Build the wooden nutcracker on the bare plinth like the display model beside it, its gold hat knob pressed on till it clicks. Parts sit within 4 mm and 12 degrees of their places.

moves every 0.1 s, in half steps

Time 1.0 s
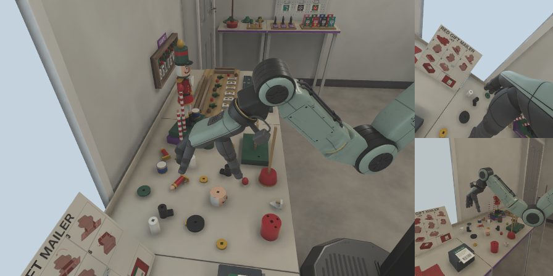C537 R498612363500600500402500521115t519487648i527625649m505626650r484626645e596607373

hold
hold
Ri501500500m501500500r500488501
Ri502500500m502500500r500451492
Ri503500500m502500500r502431465
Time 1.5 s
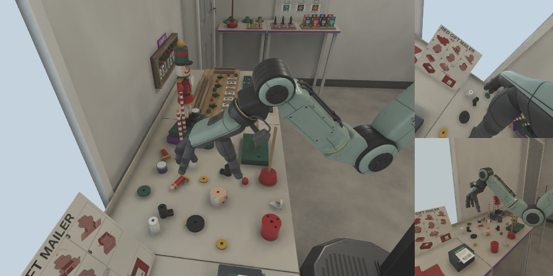C537 R498612363500600500402500521115t519487648i529625649m507626650r483589642e596607373

Rm502500500r503443438
Rr504475447
hold
Rr500500492
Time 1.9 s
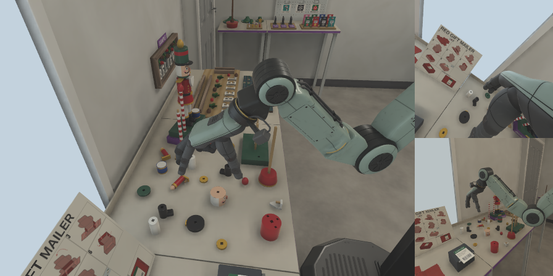C537 R498612363500600500402500521115t519487647i530625649m508626650r487548581e596607373

Ri500499500
R501506506500498500500t500504501i500494501m500496500
R501514515500496500500t500507501i500491501m500493500
R504528532500492500500t500509501i500489500m500490500
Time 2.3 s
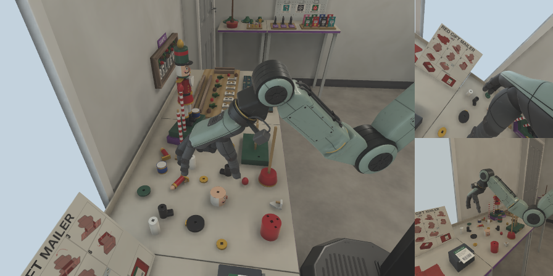C537 R499614366500600500402500518106t520493649i530616650m508620650r487548580e597607374

R505542550500486500500t500510500i500490500m500490500
R504554566497480499500t500510500i500490500m500490500
R506560577496476500500t500510500i500490500m500490500
R507562583494474501500t500510500i500490500m500489500
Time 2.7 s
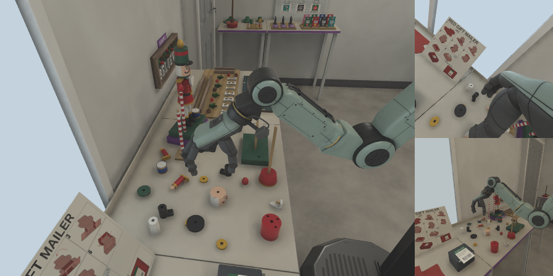C537 R500626381500600498400500502080t520506649i530603650m508607650r487548580e603612383

R508562585494470501500t500511500i500490500m500489500
R508560585496468500500t500511500i500490500m500489500
R509558586496466500500t500510500i500489500m500489500
R510558586496466500500t500510500i500495500m500494500
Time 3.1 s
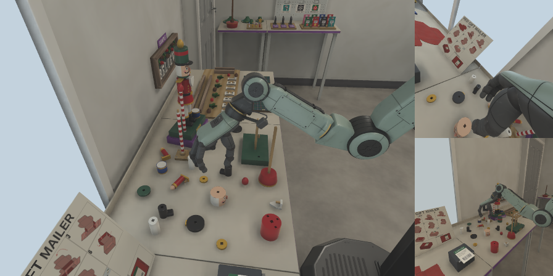C537 R502639399501600494403500477053t520519649i530589650m508592650r487548580e607614394

R514558584496466500500t500507500i500496500m500495500
R517558582497466499500t500502500m500496500
R522560582499466498500t500499500m500499500
R526562577500470500500t500507499i500496499m500496499r500500498
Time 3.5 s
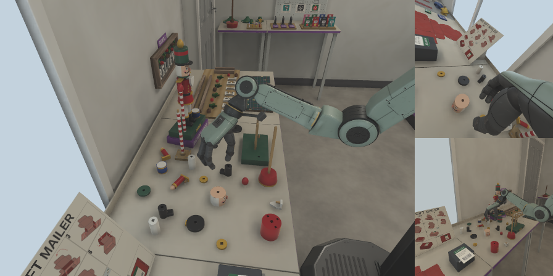C537 R507653417504600493412500453046t520523649i530587650m508589650r487548580e606611405

R530564572503472501500t500501500i501500500m500499500r500501500
R533560564505476502500t500504500i500499500m500498500
R533554555507482505500t500498500i500502500m500501500r500500501
R527540537507486505500
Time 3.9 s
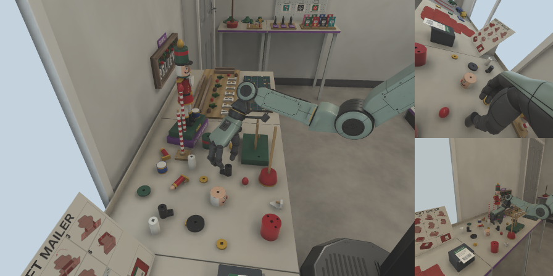C537 R514666431502600497421500439042t520526649i531586650m508587650r487549580e607610412

R520526519507490505500
R509512509506496503500
hold
hold
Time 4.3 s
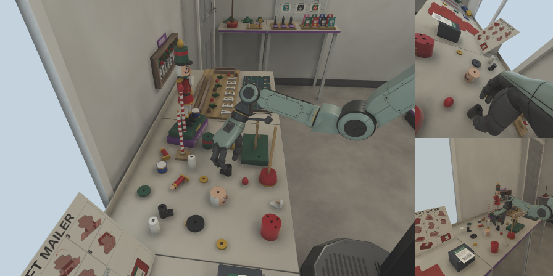C537 R515668433500600500423500436044t520525648i531587650m508588649r487548580e609611412

R499500498500500500500
R500502500
R503508501
R504510503
R502510504
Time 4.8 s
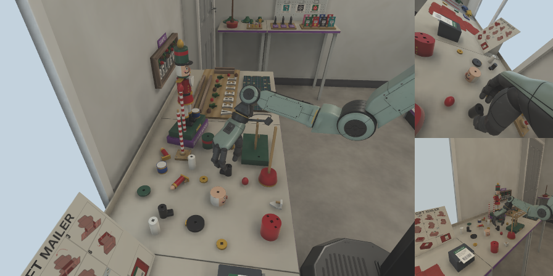C537 R516669433500600500423500436044t520525648i531587650m508588649r487548580e610611412

R501510502
R500510500
R500512500
R500512500
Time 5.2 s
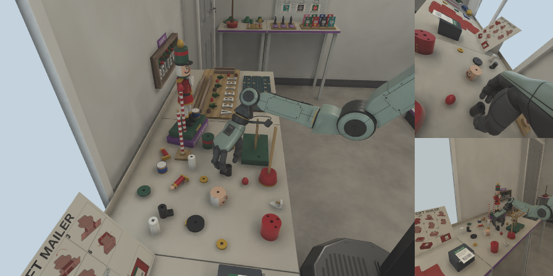C537 R516672433500600500423500436044t520525648i531587650m508588649r487548580e609611412

R500510500
R500510500
R500510500
R500508500
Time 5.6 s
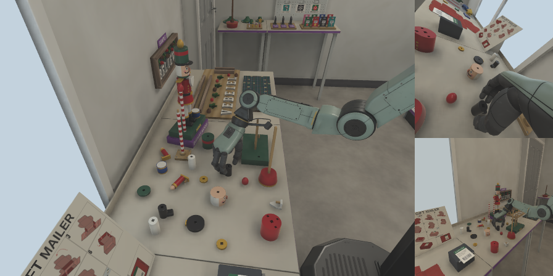C537 R516674433500600500423500436044t520525648i531587650m508588649r487548580e609611412

hold
hold
Rt500501500
Rt500504500i500497500m500497500
Rt500505500i500496500m500496500
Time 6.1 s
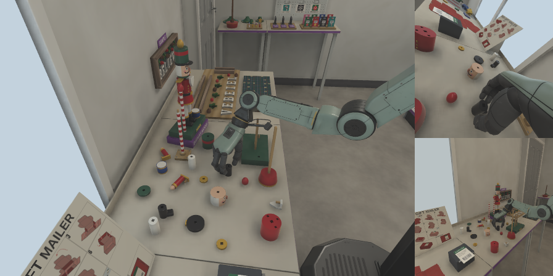C537 R516675433500600500423500436039t520527648i531586650m508586649r487548580e609611412

Ri500496500m500496500
Rt500504500i500496500m500496500
Ri500496500m500496500
Rt500503500i500496500m500496500
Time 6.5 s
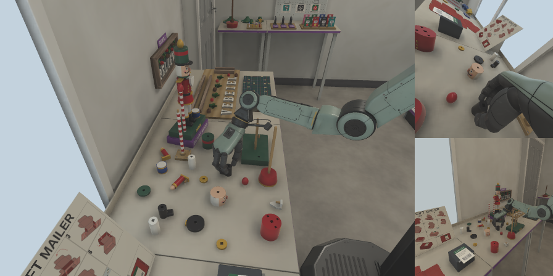C537 R516675433500600500423500436030t520531648i531580650m508581649r487548580e609611412

Rt500503500i500496500m500496500
Rt500504500i500496500m500496500
Ri500496500m500496500
Rt500499500i500501500m500496500
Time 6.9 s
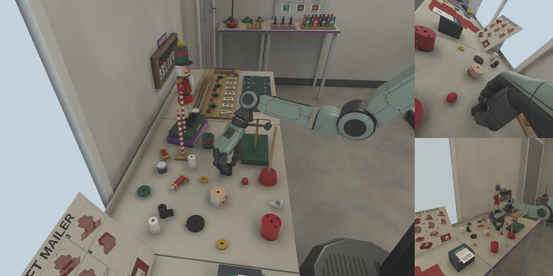C537 R516675433500600500423500436023t520534649i531577650m508576650r487548580e609611412

Rt499500500i500499500m500501500
Rt500507498i500497499m500499499r500500499
Rt501512498i499495499m500497499r500500496
Rt501508498m500497499
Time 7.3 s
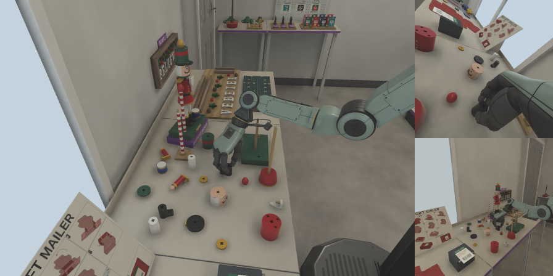C537 R516675433500600500423500436021t519536648i531576650m508576650r487549577e609611412

R500492500t501507499i499495499m500496499r500500496
R500482500t501509498i499494498m500495498r500500497
R500476500t502510497r500500497
R502476499t502512497i499493498m500494498r500500497
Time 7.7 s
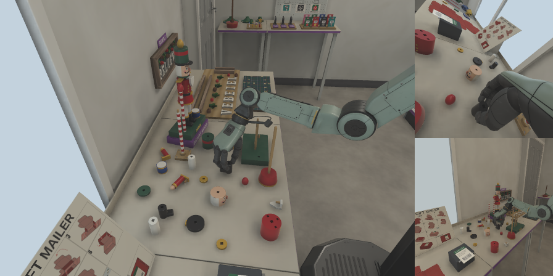C537 R516671433500600500423500436021t519536648i530576650m508575649r487549573e610611412

R502482499r500501497
Rr500501497
Rt502512497r500501497
Rt502513497i499493498
Rr500501498
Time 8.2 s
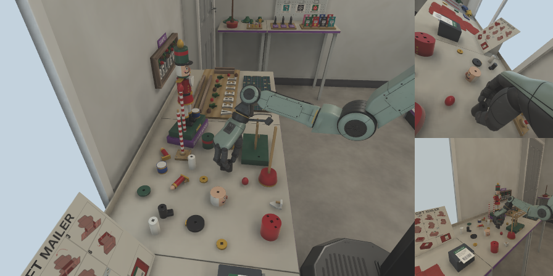C537 R516669433500600500423500436020t520536648i531576650m508575649r487550569e610611412

R500494500t502514497i499492498r499502499
R500482500t502514496m500494498e500484500
R500468500e500466500
R500456500m499493497e500458500
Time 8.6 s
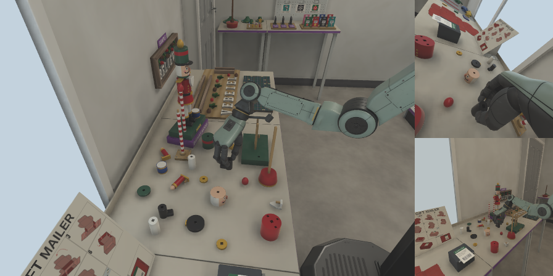C537 R516665433500600500423500436020t520536648i531576650m508575650r486552568e610608412

R500450500t502514496e500460500
R500456500e500462500
R500462500t501514496i499491498e500462500
R500462500t501515496e500462500
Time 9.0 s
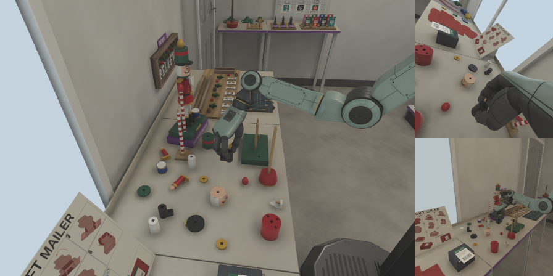C537 R516655433500600500423500436019t520537648i531576650m507575649r486552568e610599412

R500462500e500462500
R500460500e500462500
R500464500e500462500
R500464500e500462500
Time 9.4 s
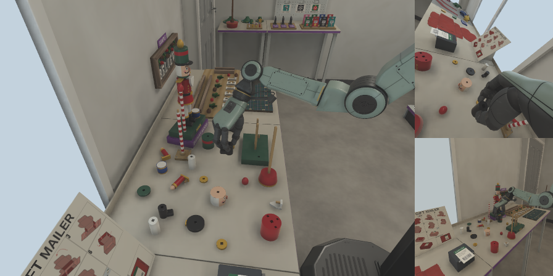C537 R516647433500600500423500436019t520537648i531575650m507575649r486552568e610591412

R500464500e500462500
R500468500e500462500
R500482500e500468500
hold
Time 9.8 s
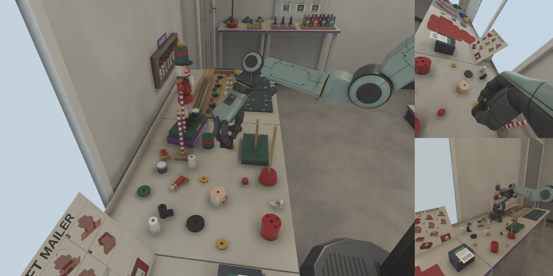C537 R516640433500600500423500436019t520537648i531575650m507575649r486552568e610583412

hold
hold
hold
hold
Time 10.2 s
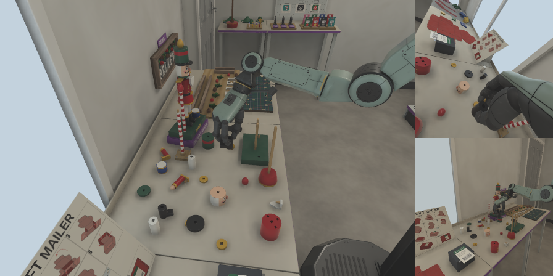C537 R516641433500600500423500436019t520537648i531575650m507575649r486552568e610582412

R500498500501504502500
R501498502501510502500
R504498503500518500500t502515496i498491497
R505496504500526500500
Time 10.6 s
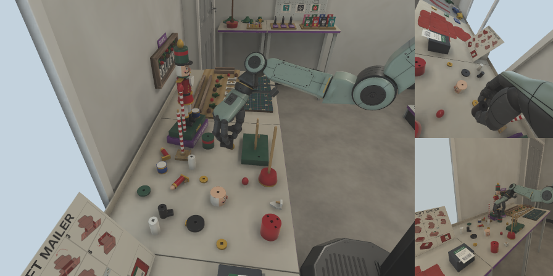C537 R516640434500600500417500445019t520536648i531575650m507575649r486552568e612584411

R508492507500532500500
R510492510501534502500
R511490512501536502500
R512490514500536500500
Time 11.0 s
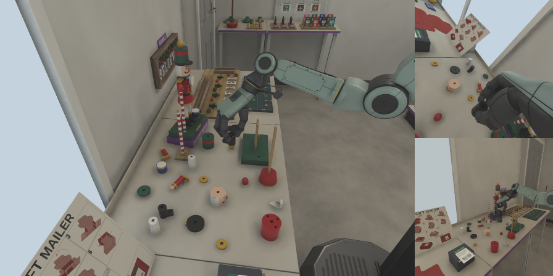C537 R519638436499600500405499469019t520536648i531575650m507575649r486552568e619588407

R512488514500536500500
R514488513502536499500
R514488513502536499500
R514490513500534500500
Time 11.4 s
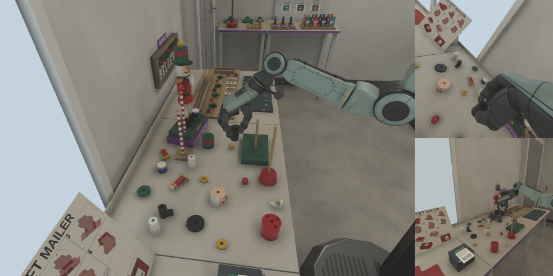C537 R522636439500600501400500496019t520536648i531575650m507575649r486552568e625592403

R514490513501534502500
R514488513503536501500
R514488513502536499500
R514488513502536499500
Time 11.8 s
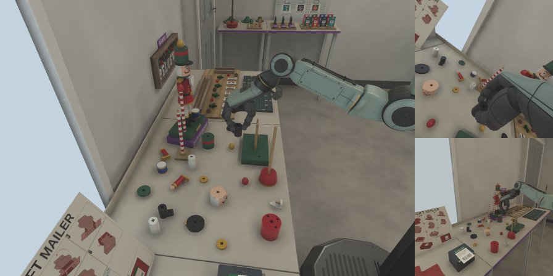C537 R525633442500600501403499524019t520536648i531575650m507575649r486552568e629594399

R513492511502536499500
R513492511500536500500
R514490513500536500500
R516490512502536499500
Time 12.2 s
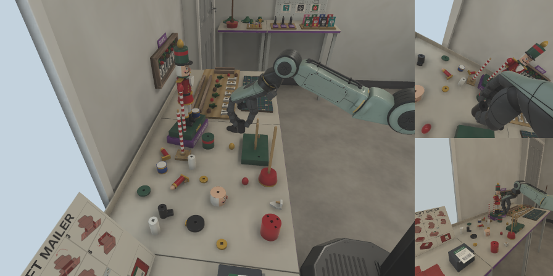C537 R528631445500600502413499550019t520536648i531575650m507575649r486552568e631595396

R515490510502534499500
R513492511499534498500
R513492511499536498500
R513494511502536499500
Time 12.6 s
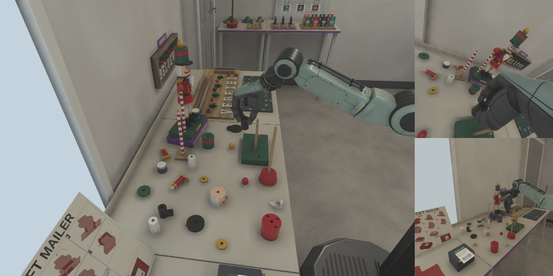C537 R531629447501600501430500571019t520536648i531575650m507575649r486552568e631595395

R513494511502536499500
R513494511500536500500
R515494510500536500500
R516496512499536498500
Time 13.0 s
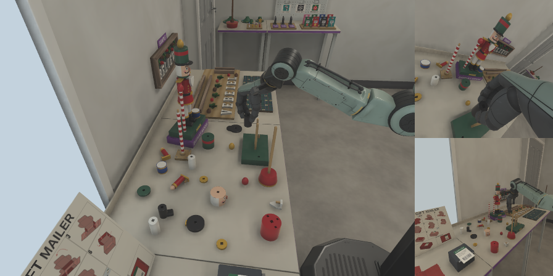C537 R535628450501600501453499588019t520536648i531575650m507575649r486552568e630594394

R514496513501536497500
R514496513501536497500
R516496512500536500500
R517498514500534500500
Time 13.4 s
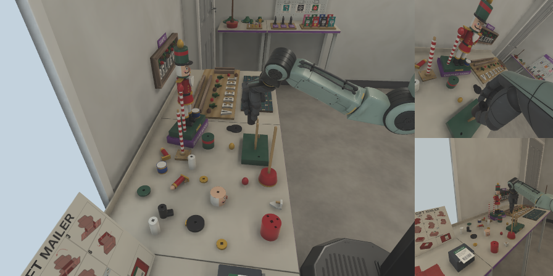C537 R538628453501600501479500598019t520536648i531575650m507575649r486552568e626593395

R515498515499534498500
R515500515499536498500
R517502514500536500500
R518502515502536499500t503515496i498490497m501494498
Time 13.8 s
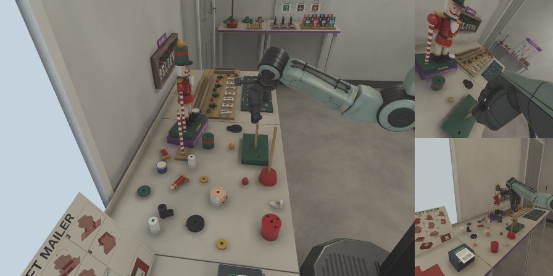C537 R542628456501600500506500600019t520536648i531575650m507575649r486552568e622592396

R519502517501536497500
R519504517499536498500
R518506520500536500500
R520510521500536500500
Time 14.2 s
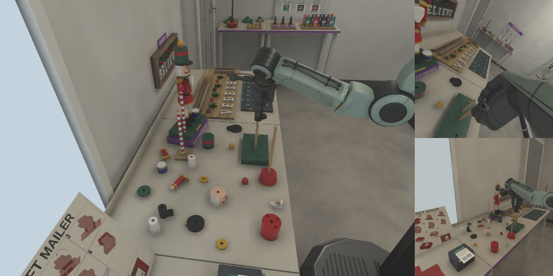C537 R546629460501600499534500594019t520536648i531575650m509575649r486552568e618590399

R521512522500536500500
R522512524501534502500
R521512522501532502500
R516512521501528502500
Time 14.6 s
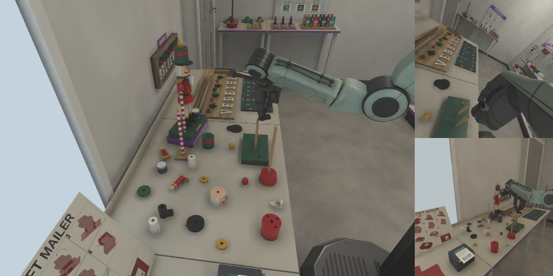C537 R550632465500600500557501582019t520536648i531575650m509575649r486552568e615588402

R509508513500520500500
R506504506500512500500
hold
hold
hold
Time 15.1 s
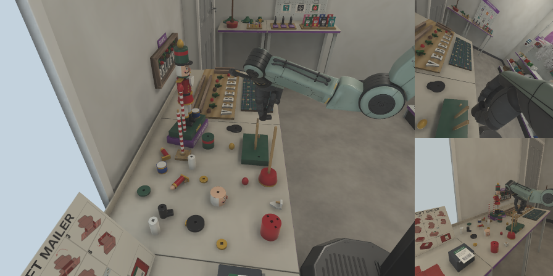C537 R552633466499600500563501578019t520536648i531575650m509575649r486552568e613587404

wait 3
R500500500
hold
hold
R497500504502506499500
R492500507503512501500
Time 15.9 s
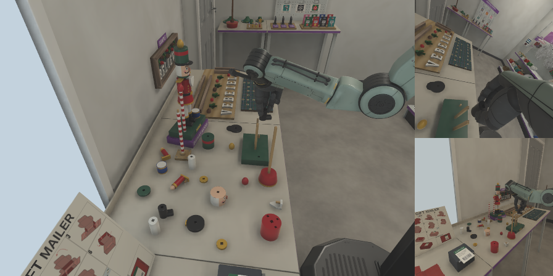C537 R551633467500600500564500577019t520536648i531575650m509575649r486552568e612586404

R488500511504516500500
R487500514504520500500
R486498512504518500500
R490500510504514498500
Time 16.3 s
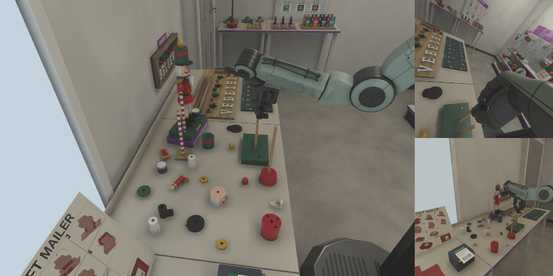C537 R548633469500600504574498567019t520536648i531575650m509575649r486552568e607582407

R494506506502510499500
R496508502
R500510500
R500510500
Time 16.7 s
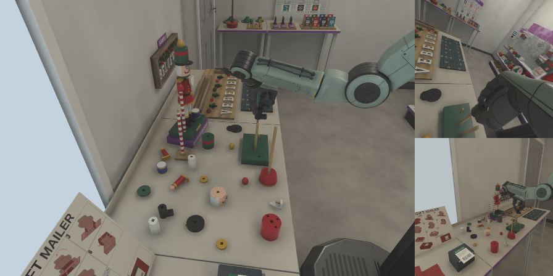C537 R548634470501600504577497564019t520536648i531575650m509575649r486552568e604581408

R500512500
R500510500
hold
hold
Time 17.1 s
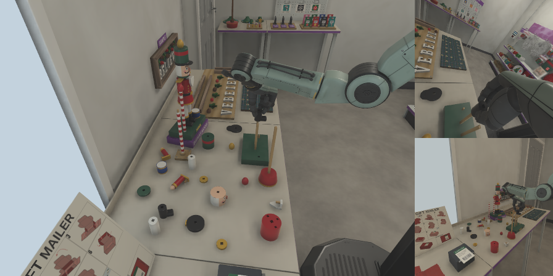C537 R548636470500600504577497564019t520536648i531575650m509575649r486552568e604581408

R500500500
hold
R500502500
R500510500
R500520500
R500532500
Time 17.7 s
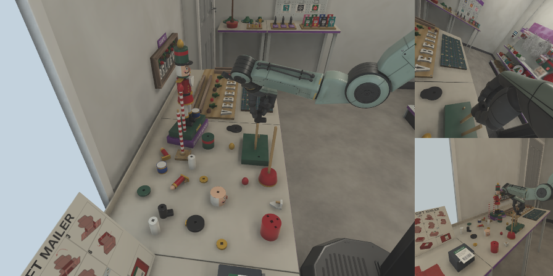C537 R548639470501600504577497564019t520536648i531575650m509575649r486552568e604581408

R500544500
R500550500
R500552500
R500554500
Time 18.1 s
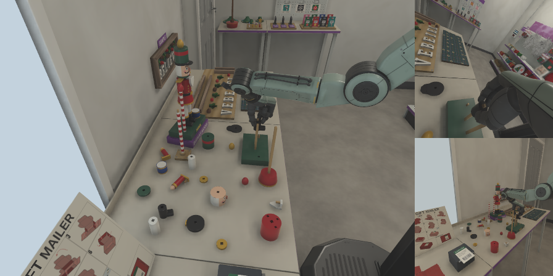C537 R548650470501600504577497564019t520536649i531575650m509575649r486552568e603580409

R500552500
R502552499
R500552500
R500542500
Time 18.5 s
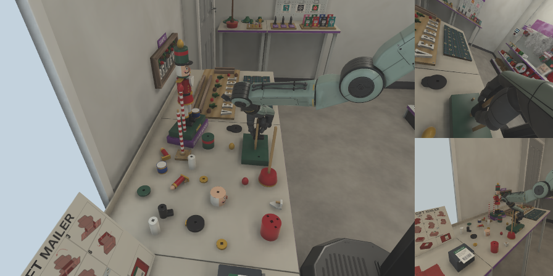C537 R548662470501600504577497564019t521536649i531575650m509574649r486552568e600577410

R500532500
R500522500
R500514500
R500506500
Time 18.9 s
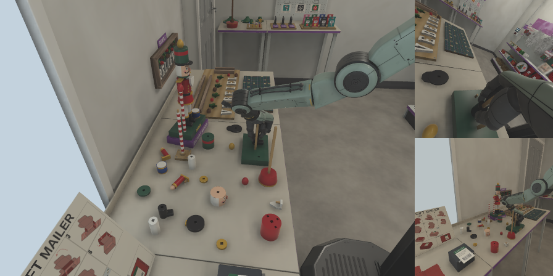C537 R548667470501600504577497564019t521536649i531575650m509574649r486552568e597574412

hold
Rt501515496
hold
Rt501512497i499493498m499496499
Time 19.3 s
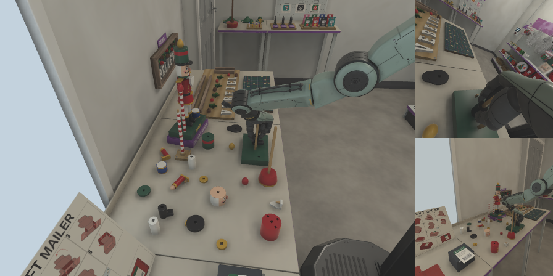C537 R548667470500600504577497564020t520536649i531575650m509575649r486552568e597574412

Rt500504499i500498499m500499499
Rt501500500i500501500m501500500
Rt500499500m501501500
Ri500501500m500501500
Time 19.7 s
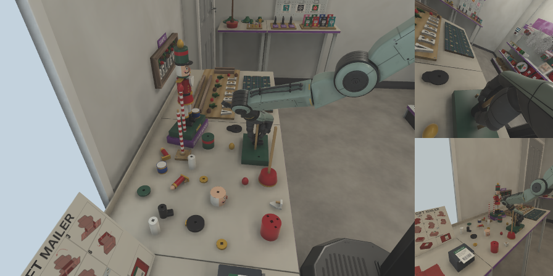C537 R548667470500600504577497564023t520534649i531577650m509576650r486552568e597574412

Rt500499500
Rt500497500i500503500m500503500
Rt500493500i499507500m500507500r500499503
Rt500491500i499509500m500510500r500499506
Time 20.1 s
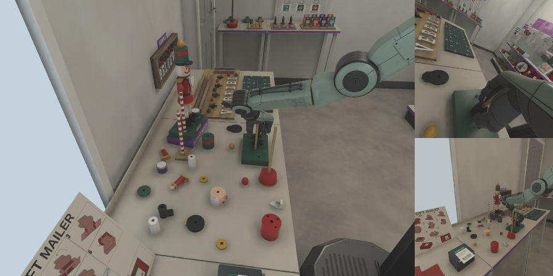C537 R548667470500600504577497564034t520529649i531582650m509581650r486551570e597574412

Rt499494500i500507500r500499506
Rr500499506
Rr501498505
Rr501498504
